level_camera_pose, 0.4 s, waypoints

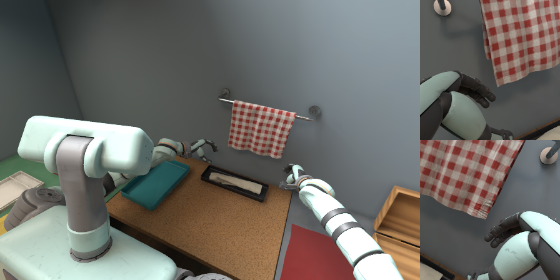R 296 544 595, -25 80 54, 39 -42 82, 44, tips 13 11 105, 18 68 105, 4 68 105. L 30 549 723, 72 70 2, -39 42 -82, 45, tips 13 -10 105, 18 -68 105, 3 -68 105. Base. Camera 1559, 2 55 84, 100 -4 0
R574636399475580554539458582044t500500500i500500500m500500500 L508637431572570502461542418045t500500500i500500500m500500500 B500500500

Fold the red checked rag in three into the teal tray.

R580633417469577555539457581032t500506500i500493500m500492500 L518636446572569501461542418033t500494500i500507500m500508500
